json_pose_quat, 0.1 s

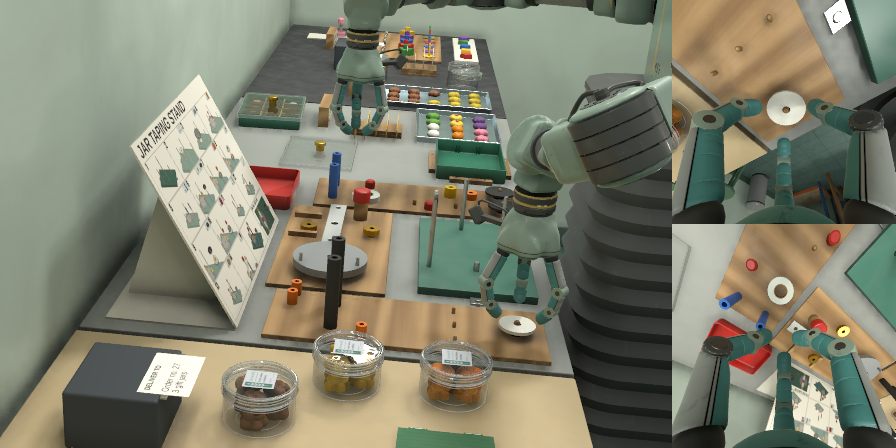R 588 -225 943, -1 1 -100, -14 99 1, 26, tips 0 -24 146, 17 10 146, -17 10 146. L 310 248 834, 0 0 -100, -11 -99 0, 58, tips 0 38 146, 32 -18 146, -32 -19 146. Base. Camera 496 1540 1462, 6 -92 -38, -99 -9 6
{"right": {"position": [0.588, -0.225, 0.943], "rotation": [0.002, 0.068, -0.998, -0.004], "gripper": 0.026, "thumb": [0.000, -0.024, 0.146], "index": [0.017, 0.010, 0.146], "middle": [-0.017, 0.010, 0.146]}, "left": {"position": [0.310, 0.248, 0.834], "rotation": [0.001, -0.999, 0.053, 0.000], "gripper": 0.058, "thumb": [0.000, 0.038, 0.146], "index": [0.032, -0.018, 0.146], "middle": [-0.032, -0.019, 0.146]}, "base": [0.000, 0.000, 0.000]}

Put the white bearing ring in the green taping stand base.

{"right": {"position": [0.610, -0.239, 0.908], "rotation": [0.002, 0.079, -0.997, -0.003], "gripper": 0.023, "thumb": [0.000, -0.021, 0.147], "index": [0.018, 0.010, 0.146], "middle": [-0.018, 0.010, 0.146]}, "left": {"position": [0.308, 0.247, 0.831], "rotation": [0.000, -0.998, 0.055, 0.000], "gripper": 0.062, "thumb": [0.000, 0.039, 0.146], "index": [0.034, -0.020, 0.147], "middle": [-0.034, -0.020, 0.147]}}
